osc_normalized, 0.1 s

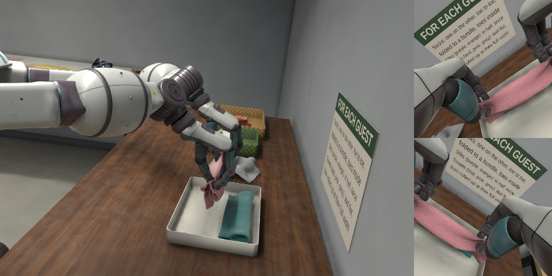R 924 -28 964, 14 0 -99, 99 4 14, 0, tips 23 44 154, 29 67 155, 5 63 155. L 930 150 963, 14 -1 -99, -99 9 -14, 9, tips 22 -39 154, 30 -69 155, 6 -69 155. Base. Camera 985 -953 1402, -10 94 -33, 99 13 9

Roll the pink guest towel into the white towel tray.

[0.000, 0.000, 0.000, 0.000, 0.000, 0.000, 1.00, 0.000, 0.000, 0.000, 0.000, 0.000, 0.000, 0.000, 0.000, 0.000, 0.000, 0.000, 0.000, 0.000, 0.000, 0.000, 1.00, 0.000, 0.000, 0.000, 0.000, 0.000, 0.000, 0.000, 0.000, 0.000, 0.003, 0.000, 0.000]
